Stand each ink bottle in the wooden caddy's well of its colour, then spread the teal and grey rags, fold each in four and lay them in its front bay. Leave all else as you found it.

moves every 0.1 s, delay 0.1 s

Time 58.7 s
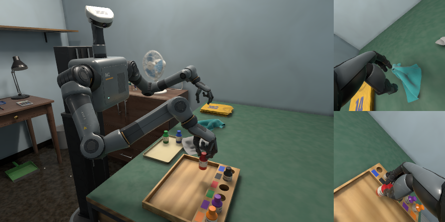C519 R539606414500600500597500475013t517531624i525559624m506562625r486543557e434592412 L561594564500600500406500533050t517487623i527420625m506420624r487460566e464582607

R527504469
R525506479
R519506487499501500500 L500500501
R513505493
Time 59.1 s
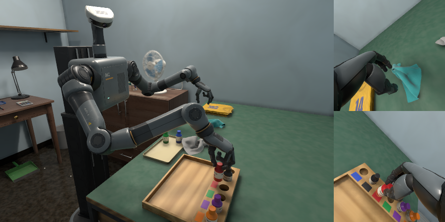C519 R550608402500600501596501472013t517531624i525559624m506562625r486543557e442587411 L561594564500600500406500533050t517487623i527420625m506420624r487460566e464582607

R507502498
R502500500
R499500500 L500499499
R499500500500500499500
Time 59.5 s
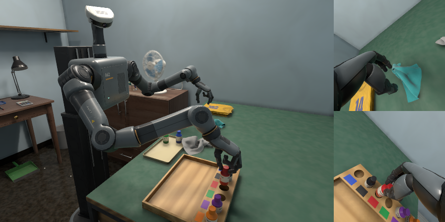C519 R553609401499600500596501471013t517531624i525559624m506562625r486543557e443586411 L561594564500600500406500533050t517487623i527420625m506420624r487460566e464582607

hold
hold
R500501499
R500503498
